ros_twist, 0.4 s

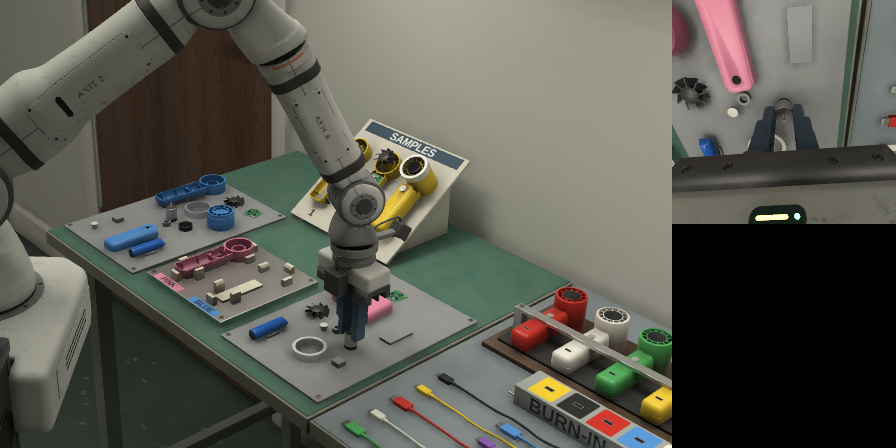R 208 -501 34, 0 0 -100, -75 -66 0, 19. Base. Camera -1230 -452 942, 89 -1 -45, 0 -100 2

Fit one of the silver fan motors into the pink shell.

twist: {linear: {x: 0.004, y: 0.003, z: 0.022}, angular: {x: 0.00, y: 0.00, z: 0.00}}
gripper: {position: 0.000}
cmd_vel: {linear: {x: 0.000, y: 0.000}, angular: {z: 0.000}}
